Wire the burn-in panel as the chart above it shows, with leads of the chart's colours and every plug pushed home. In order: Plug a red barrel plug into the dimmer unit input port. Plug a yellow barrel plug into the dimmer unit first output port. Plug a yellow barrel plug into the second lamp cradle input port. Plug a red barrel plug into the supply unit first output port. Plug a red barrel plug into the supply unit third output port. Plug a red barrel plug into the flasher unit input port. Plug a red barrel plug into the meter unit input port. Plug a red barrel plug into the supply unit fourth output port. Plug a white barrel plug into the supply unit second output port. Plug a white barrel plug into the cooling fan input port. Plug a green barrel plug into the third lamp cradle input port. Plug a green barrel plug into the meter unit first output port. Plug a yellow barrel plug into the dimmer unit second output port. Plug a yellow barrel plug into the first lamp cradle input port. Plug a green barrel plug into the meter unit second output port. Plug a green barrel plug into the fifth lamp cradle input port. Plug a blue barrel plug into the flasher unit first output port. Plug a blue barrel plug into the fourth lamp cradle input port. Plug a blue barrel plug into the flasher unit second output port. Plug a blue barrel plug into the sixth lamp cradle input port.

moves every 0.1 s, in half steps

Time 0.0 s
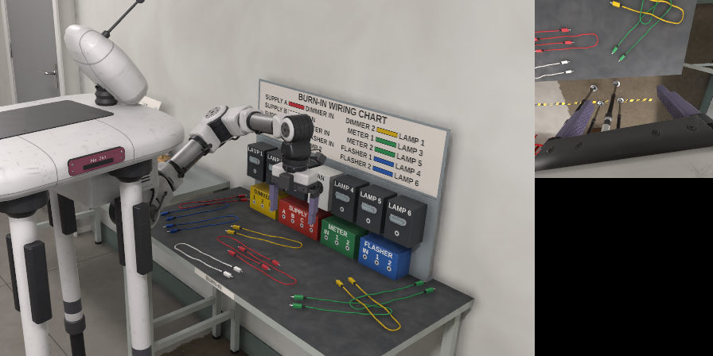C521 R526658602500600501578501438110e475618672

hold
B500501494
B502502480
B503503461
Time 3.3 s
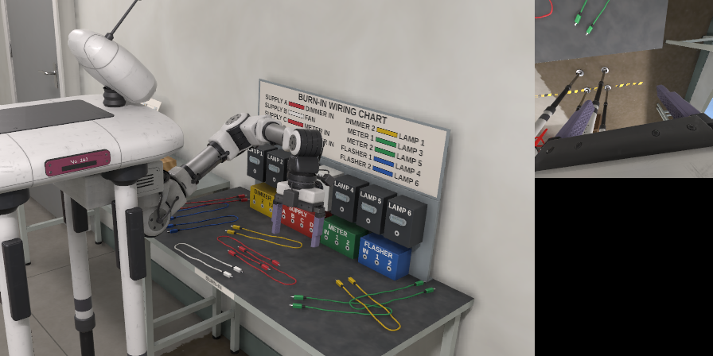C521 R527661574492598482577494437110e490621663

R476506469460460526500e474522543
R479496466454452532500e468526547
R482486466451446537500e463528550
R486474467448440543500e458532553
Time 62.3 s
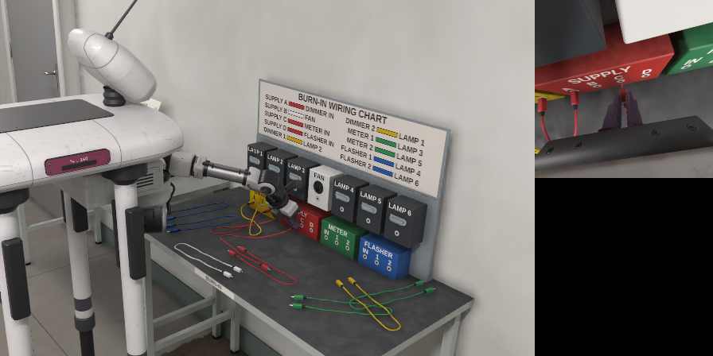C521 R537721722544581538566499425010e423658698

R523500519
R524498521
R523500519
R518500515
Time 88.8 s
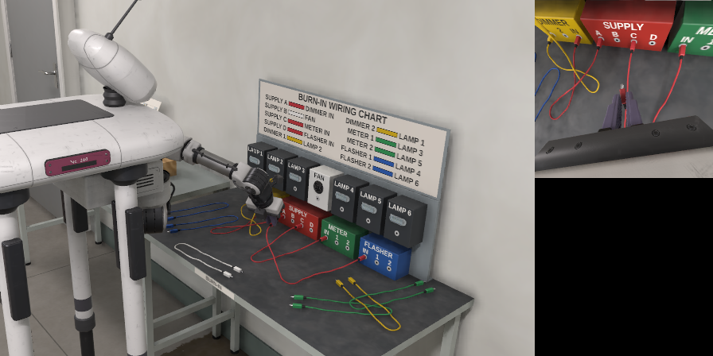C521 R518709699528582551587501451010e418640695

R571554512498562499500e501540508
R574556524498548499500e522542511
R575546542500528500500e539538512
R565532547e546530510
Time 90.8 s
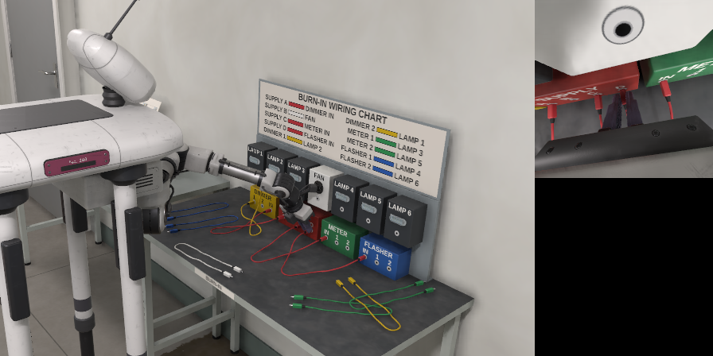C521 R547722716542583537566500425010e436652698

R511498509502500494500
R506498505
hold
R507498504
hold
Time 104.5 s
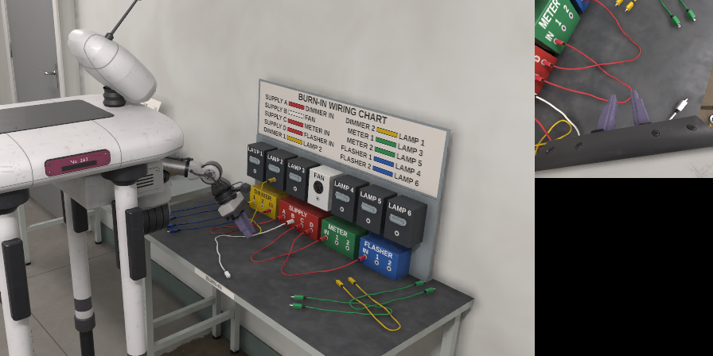C521 R499709675555581482468500405024e377652680

R454504424500576500500e494552500
R447506429499576502500
R443514434499574502500e503538505
R444528442499568502500e506536505
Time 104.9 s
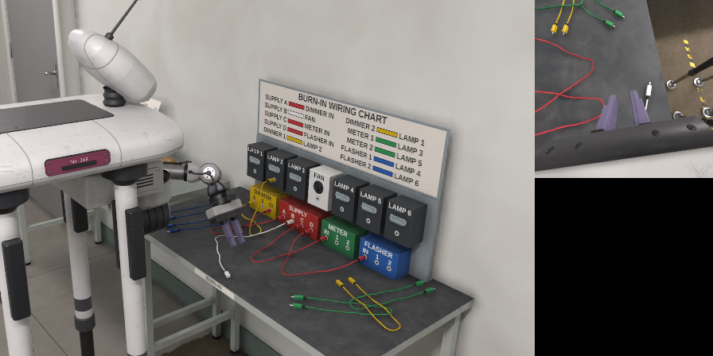C521 R489711660539581457426501433024e376662680

R451542453499558502500e508530506
R466548466499542502500
R480542478500524500500
R492524488500510500500
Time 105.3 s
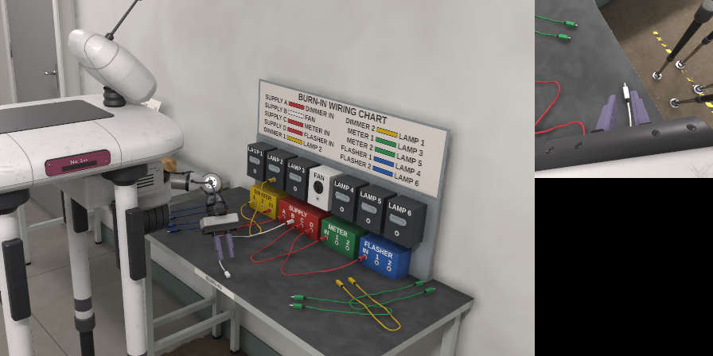C521 R482719652524581447409500459024e378668681

hold
hold
hold
hold
R504516495
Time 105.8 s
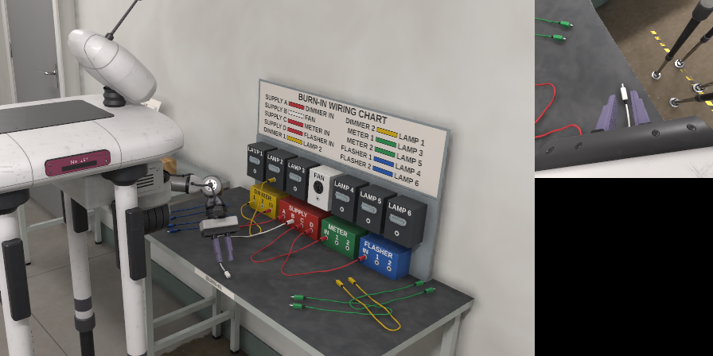C521 R481720652524581447408500460024e378669681

R509530489
R508534488
R504528493
R501522498502500501500e503504503
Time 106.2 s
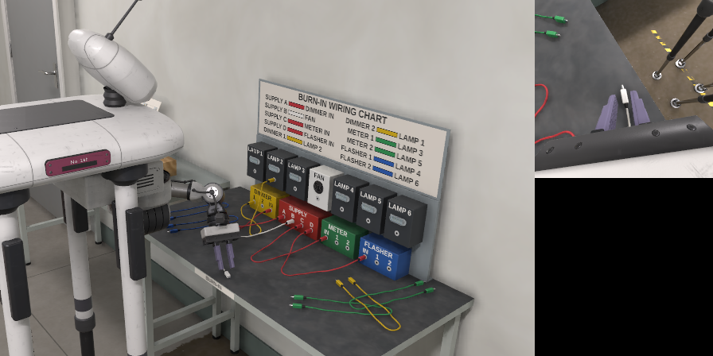C521 R483726650524581447408500460024e379672682

R500516500e503498503
hold
R500502500
hold
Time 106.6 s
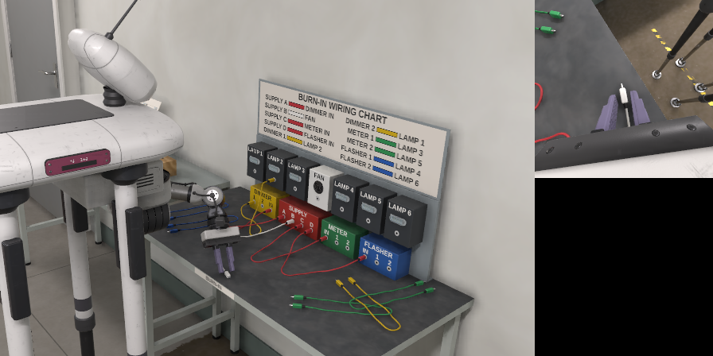C521 R483728650523582447408500460024e380672682

hold
R500500500500500500476
hold
hold
hold
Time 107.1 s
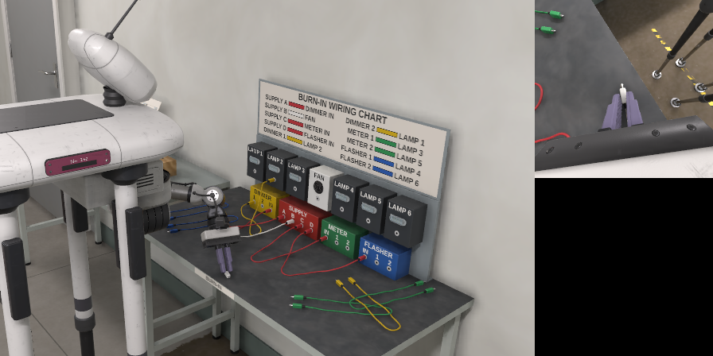C521 R483728650523582447408500460010e380672682

hold
hold
R502488501
R503466500
R515440504498490499500
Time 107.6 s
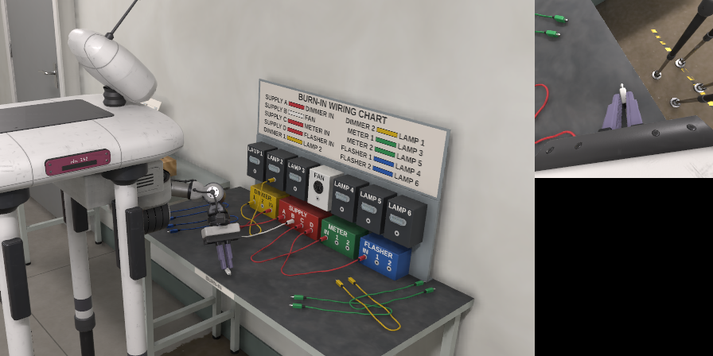C521 R483724650523582447409500460010e380671682

R534420513498476499500e508460506
R557418525500458500500e511448512
R578430535500442500500e524442515
R589454544500432500500e526450516
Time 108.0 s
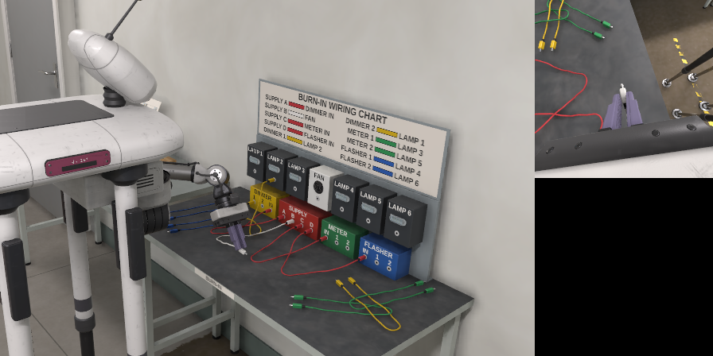C521 R495709656538582457426499433010e382661685

R590474552500430500500e530448517
R583484557501428498500e538440514
R577482560501428498500e541428511
R572474563501428498500e546418507
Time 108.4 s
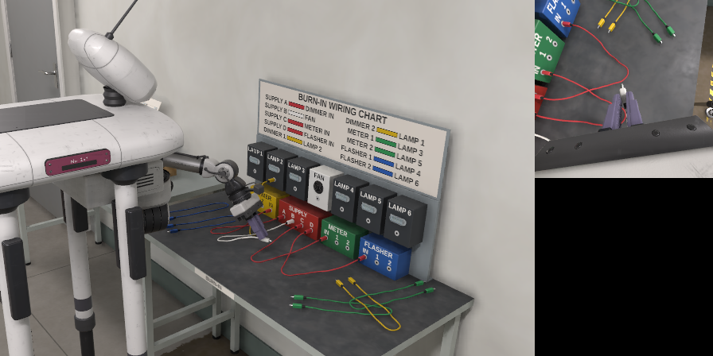C521 R511705667554582480466499406010e390649688

R565470565501428498500e553410503
R558466567501428498500e551432504
R551466567501428498500e553458508
R545464567501428498500e555486515
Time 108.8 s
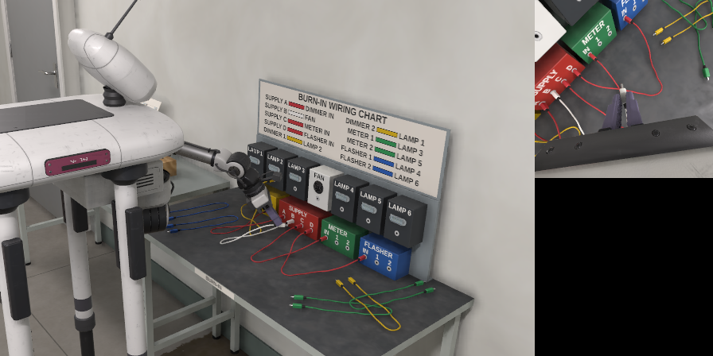C521 R523698680557582508514499401010e400636689

R538464566503428500500e562492516
R537464568502428501500e570490517
R542466575502430501500e581500519
R553474576500444500500e584508518
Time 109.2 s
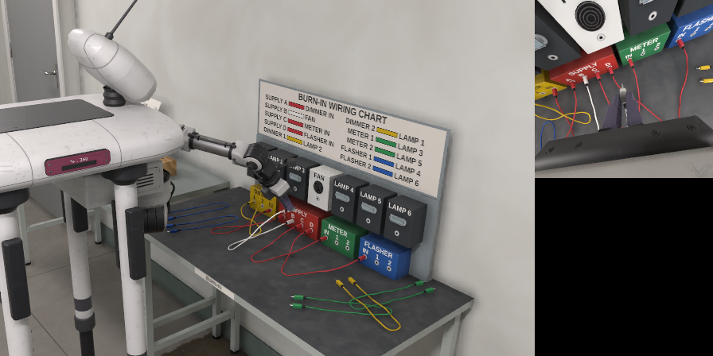C521 R531691694547582533558500419010e414634693

R563490571501466498500e579512515
R561498562e563508509
R549504547
R531502529500500500500
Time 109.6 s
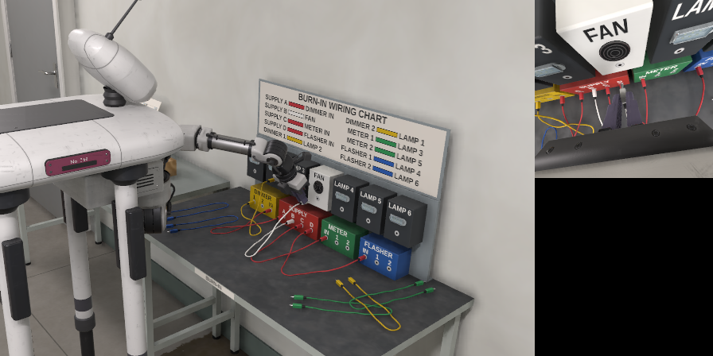C521 R542690706544581538566500425010e427637695

R515502513
hold
hold
hold
R512502508
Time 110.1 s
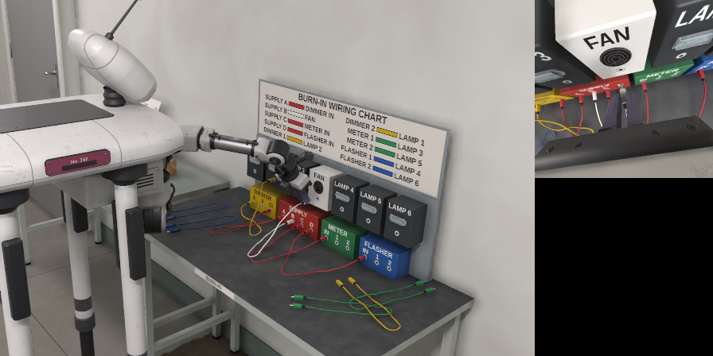C521 R543690707544581538566500425010e428637695

R525502513
R528502516
R523500517
R521498518
